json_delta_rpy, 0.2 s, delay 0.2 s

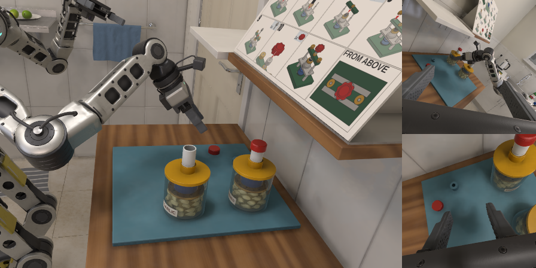R 590 -301 168, 61 -11 -78, -18 -98 0, 56. L 398 124 351, 44 -89 -11, -79 -44 43, 110. Base. Camera 327 -1006 516, 32 83 -45, 95 -31 10

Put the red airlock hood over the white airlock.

{"right": {"position": {"x": 18.9, "y": 30.5, "z": -31.6}, "rotation": {"roll": 0.0, "pitch": 0.3, "yaw": 4.2}}}
